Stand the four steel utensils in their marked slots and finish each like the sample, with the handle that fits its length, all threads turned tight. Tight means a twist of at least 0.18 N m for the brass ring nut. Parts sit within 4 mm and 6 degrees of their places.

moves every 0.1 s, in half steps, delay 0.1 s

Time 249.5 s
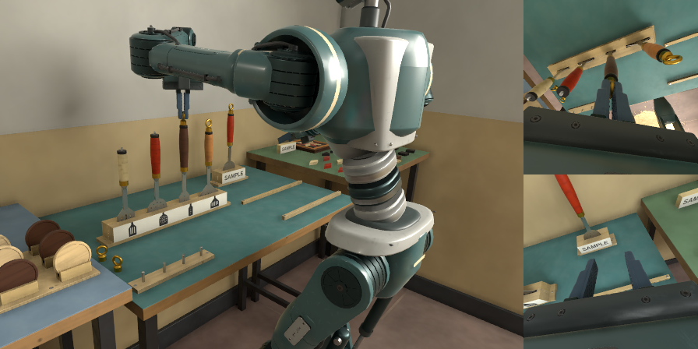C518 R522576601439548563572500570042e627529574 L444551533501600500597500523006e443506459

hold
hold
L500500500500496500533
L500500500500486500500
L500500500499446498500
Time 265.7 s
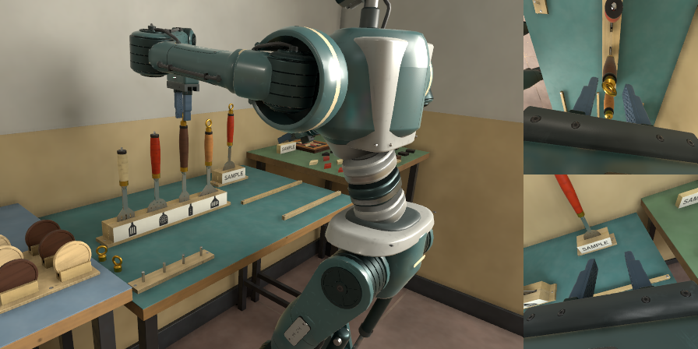C518 R522576601439548563572500570042e627529574 L443552533500600500430500571039e443505459

L500500500500386500500
L500500500500396500500
L500500500500436500500
L500500500500476500500
hold
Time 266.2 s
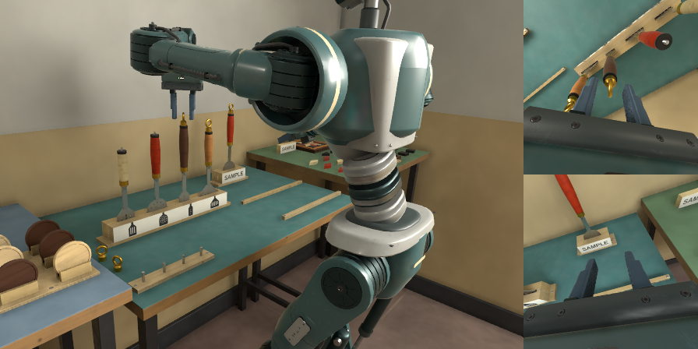C518 R522576601439548563572500570042e627529574 L443551533500600499400500497039e443504459

hold
L500500500500504500461
L500500500500510500500
L500500500500528500500
L501500502499548498500
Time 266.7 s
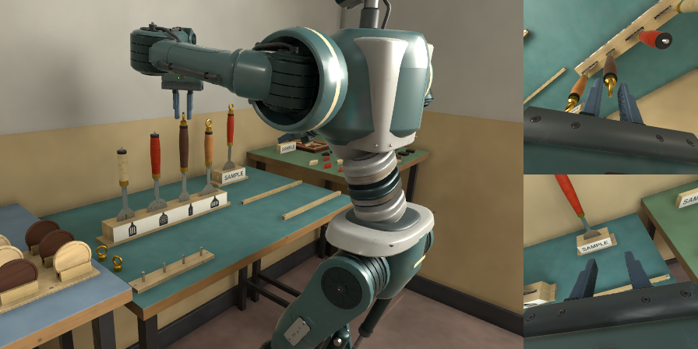C518 R522576601439548563572500570042e627529574 L444551533500600500400500502019e443504459

L501500502499574498500e501498497
L501500502502594499500
L502500499502602499500
L502500499500600500500
L500500500500470500500e500498500
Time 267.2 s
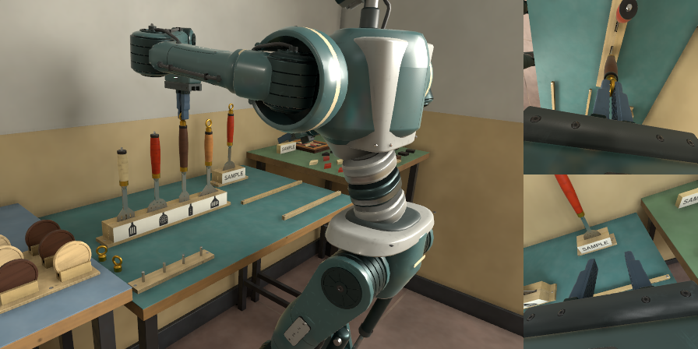C518 R522576601439548563572500570042e627529574 L444551534501600500430501572006e443505459

hold
hold
hold
hold
L500500500500516500500
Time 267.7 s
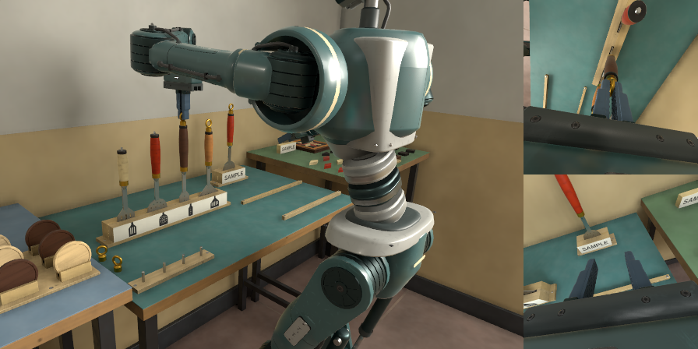C518 R522576601439548563572500570042e627529574 L444551534501600500417501555006e443505459

L501500502500532500500
L501500502500524500500
hold
L500500500500504500500
hold
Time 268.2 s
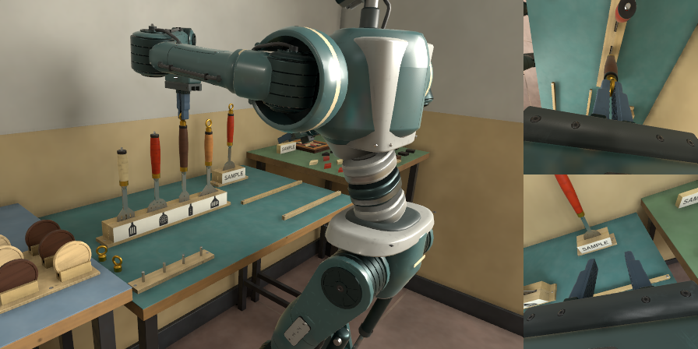C518 R522576601439548563572500570042e627529574 L444551534501600500425501566006e443505460

L500500500500504500518
hold
hold
hold
L500496500
L500478500
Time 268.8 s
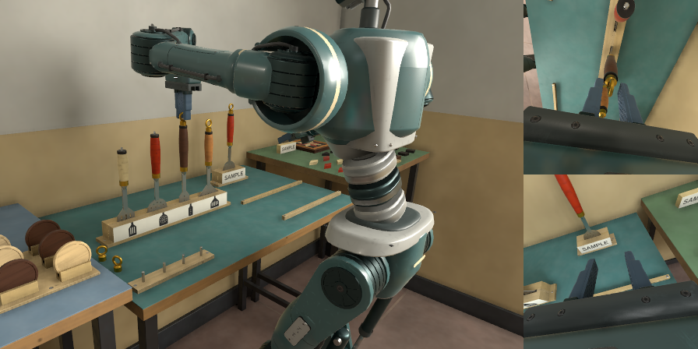C518 R522576601439548563572500570042e627529574 L444551534501600500426501568024e443505460

L499458498
L495452485500506500500
L491460465500514500500
L481482436500522500500e473492440
L474508411500526500500e464502415
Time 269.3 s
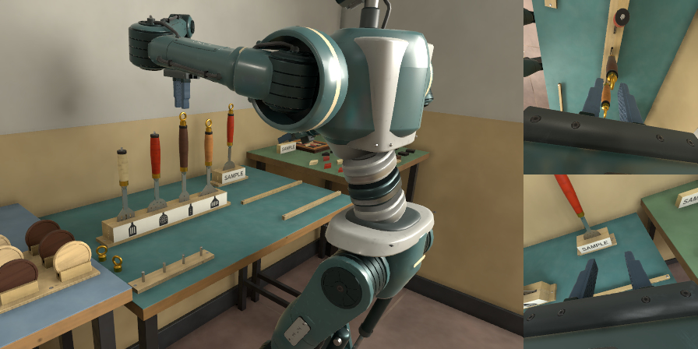C518 R522576601439548563572500570042e627529574 L443542530501600500430501571024e442501457

L470534404500528500500
L472550407500530500500
L474560411500532500500
L475564415499532498500
L474568417497530499500
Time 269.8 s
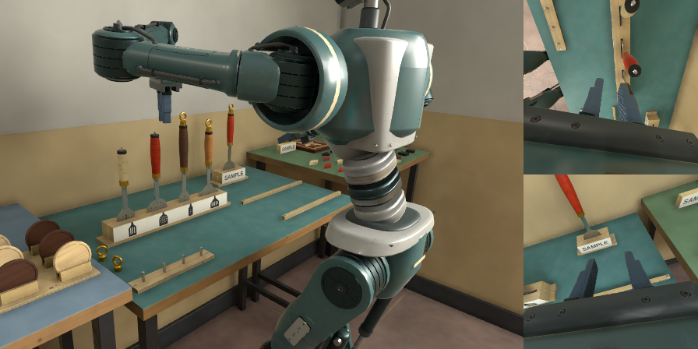C518 R522576601439548563572500570042e627529574 L436551506500600501452500588024e435507431

L475572419498530501500
L476574421500530500500
L476576421500530500500e511524421
L477576423500530500500e514518428
L477576425500532500500e517518431
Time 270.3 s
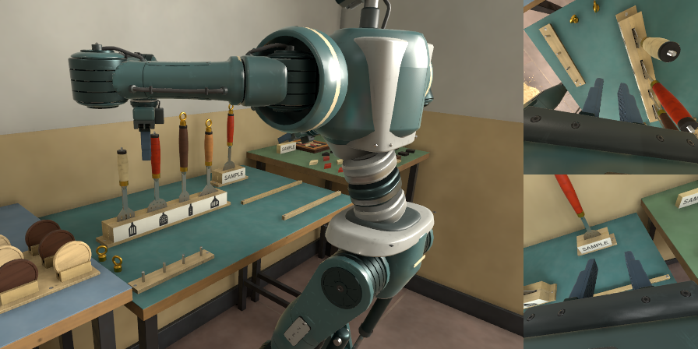C518 R522576601439548563572500570042e627529574 L429571483501600500479500598024e435516409

L478578426500532500500e519518439
L478580426500530500500
L479582428500530500500
L479584433500530500500
L481588438500530500500
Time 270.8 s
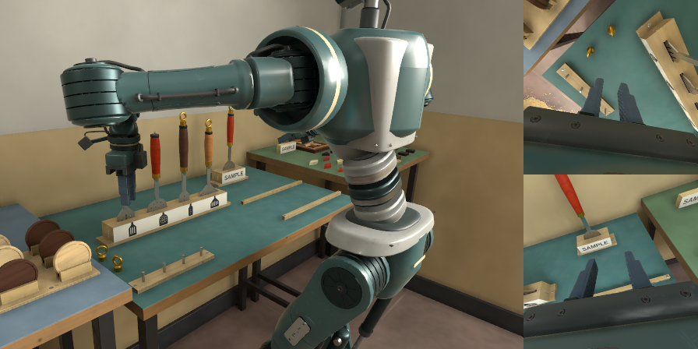C518 R522576601439548563572500570042e627529574 L424593463501600500508500600024e441520392

L483588446501530502500
L489576465501522502500
L495556485500514500500
L500530496
hold
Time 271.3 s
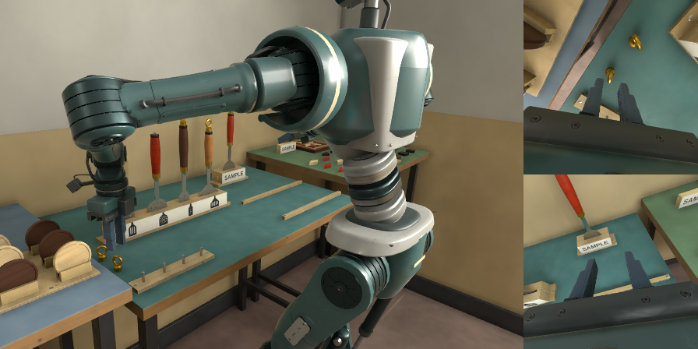C518 R522576601439548563572500570042e627529574 L420614451501600500530499595024e443525388

L501500502
hold
hold
hold
L500516500499496503500
L500534500499490503500
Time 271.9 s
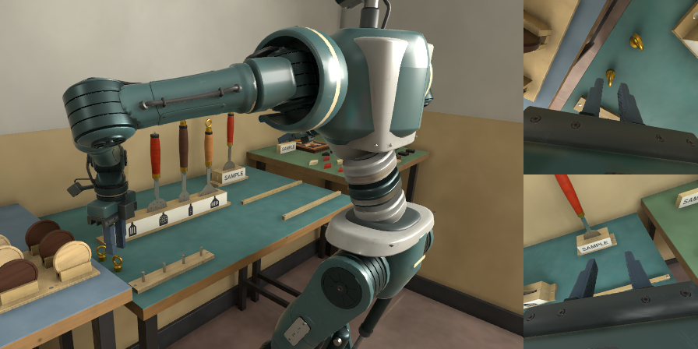C518 R522576601439548563572500570042e627529574 L420615451501600500530500595024e443526389

L500542500500492500500
L499538498500496500500
L500524500
hold
hold
